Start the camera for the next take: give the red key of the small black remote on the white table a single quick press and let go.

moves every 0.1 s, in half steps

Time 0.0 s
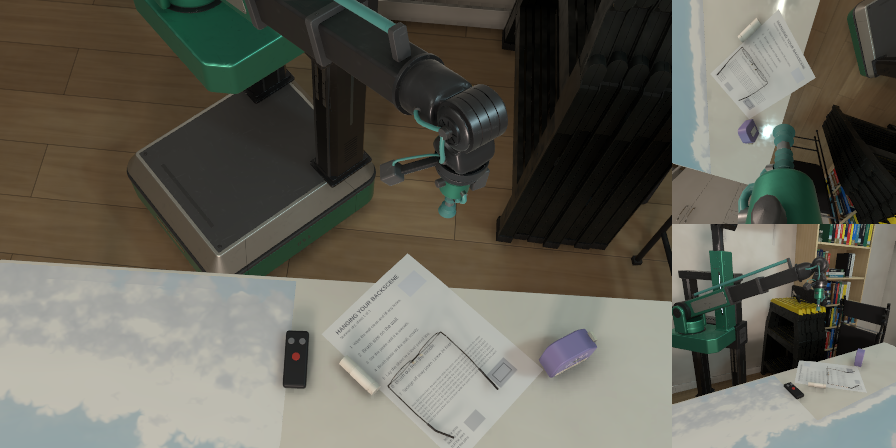C563 R538754385495599488459509591040e526715410

hold
R488504495498500498500
R473510488494500496500
R449520479488502493500
R428530471485502491500
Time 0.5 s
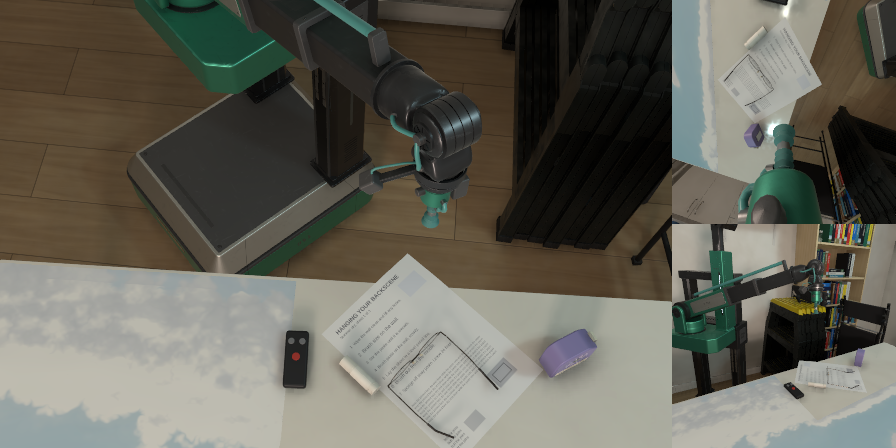C563 R532756383498599484460514590040e519717410

R416538468481500489500
R414542468479498487500
R418546468477498486500
R418550468477500488500
R422554469479500491500
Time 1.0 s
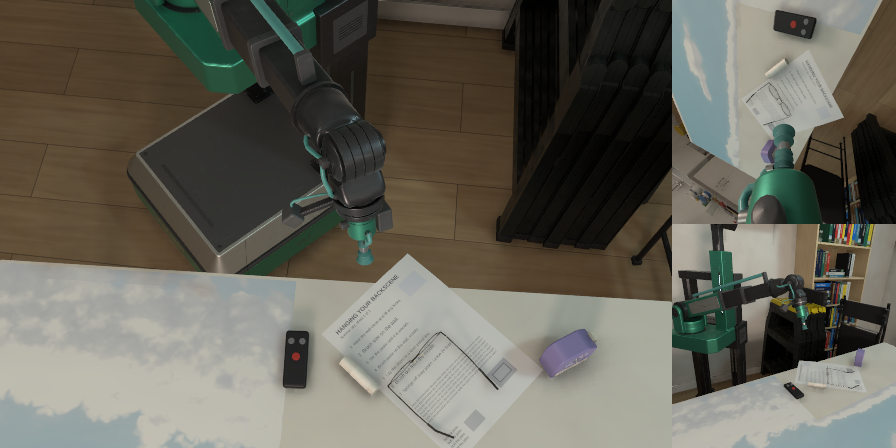C563 R507770373511592463462538585040e494731412

R426558469479498491500
R432562467481500491500
R434568466482502493500
R442572466484502495500
R448578464488502497500
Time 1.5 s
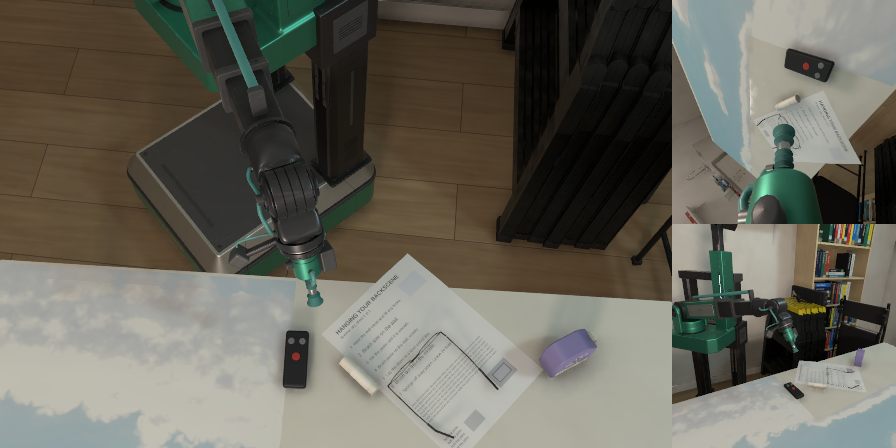C563 R490788364517584449466554577040e475750412

R456578465492504497500
R466576466
R478564472500504500500
R487546479
R495524490
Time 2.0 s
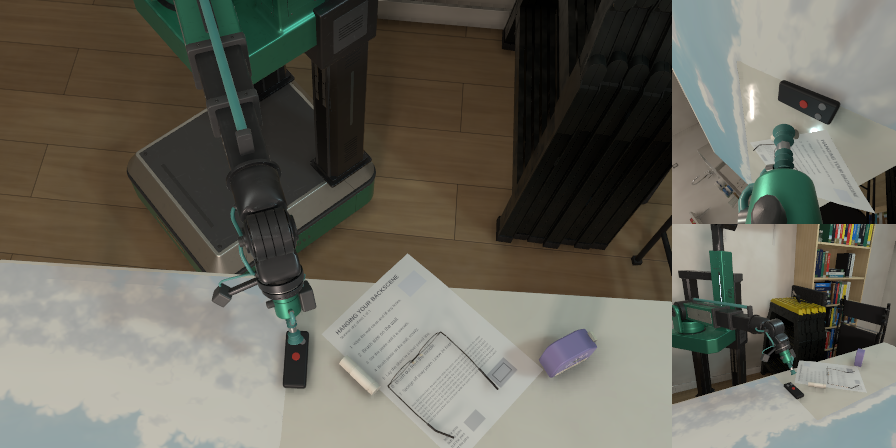C563 R483805356516583447469556577040e468766406

R498508496
hold
hold
R500502500
R500514494
R501528488
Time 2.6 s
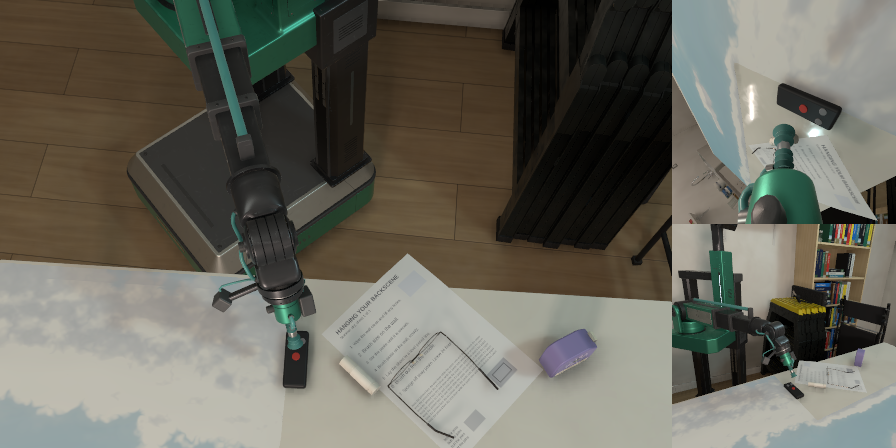C563 R483808355516583446469556577040e468768405

R499538486
R499542486
R501538492
R500534496
R500526500
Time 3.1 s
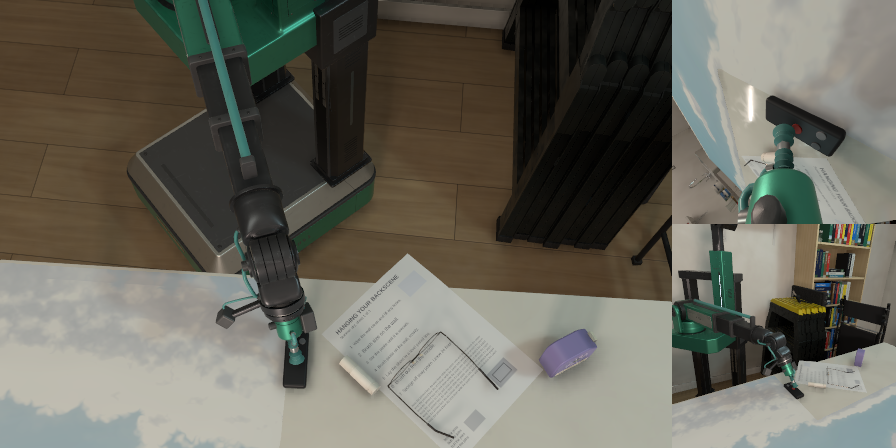C563 R483818352516583447469556577040e469777402

R498522500
R500516500
R500510500
R500494500
R500474500
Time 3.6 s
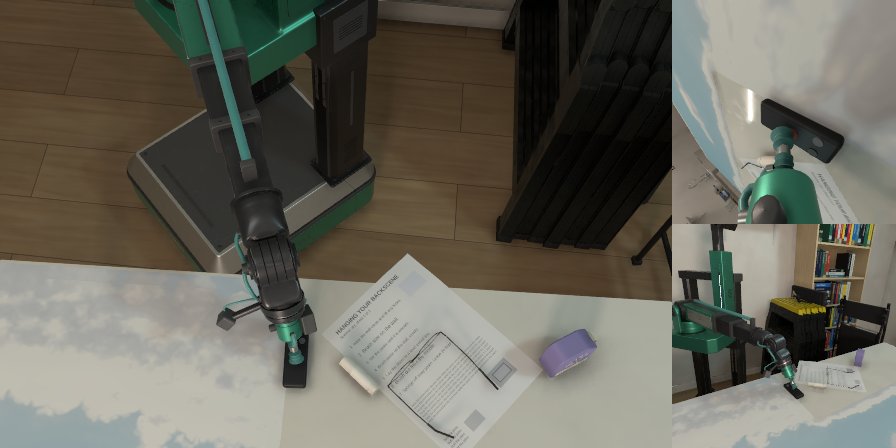C563 R483819352516583447469556577040e469779402

R498454504
R497438510
R495424518
R494418524
R492422524
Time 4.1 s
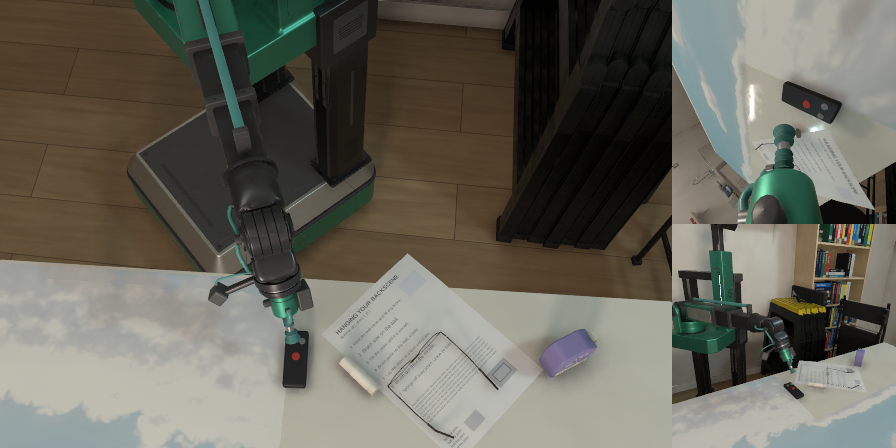C563 R482800356516583447469556577040e468764405

R495434522
R497454516
R497470510
R498486504
hold
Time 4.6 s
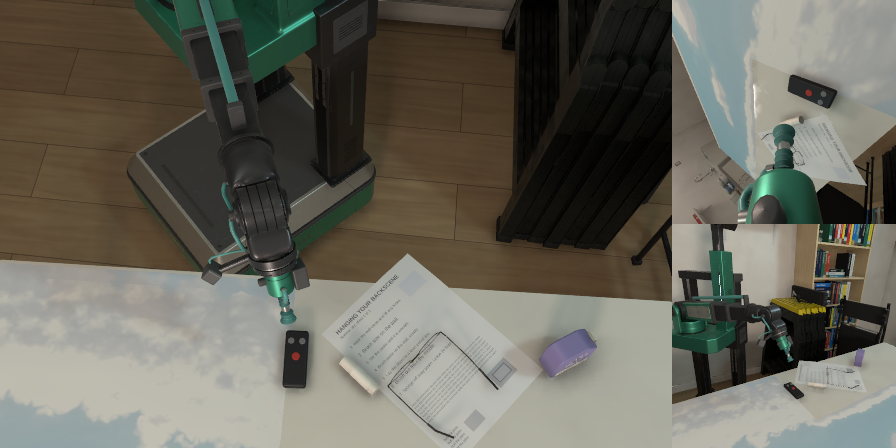C563 R481791359516583447469556577040e467755409

R500500500
hold
hold
hold
hold
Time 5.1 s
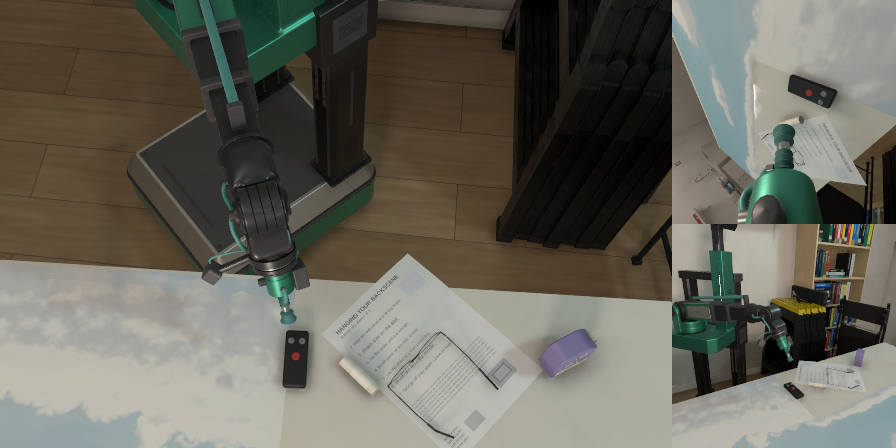C563 R481791359516583447469556577040e467755409

hold
hold
hold
hold
hold
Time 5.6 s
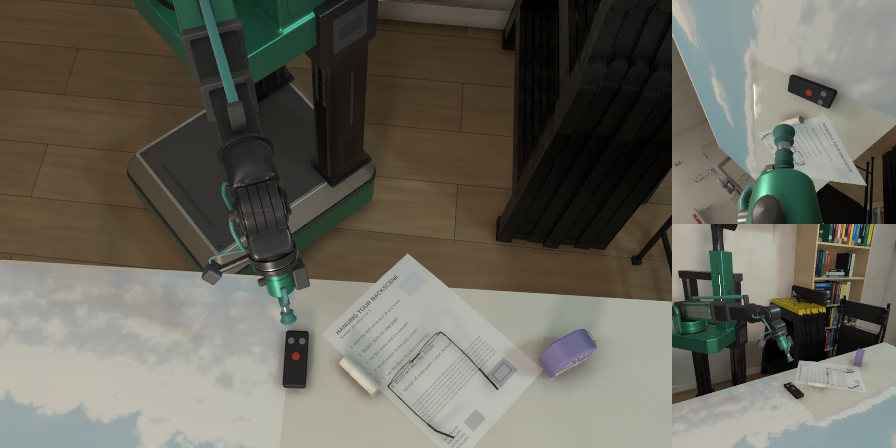C563 R481791359516583447469556577040e467755409

done
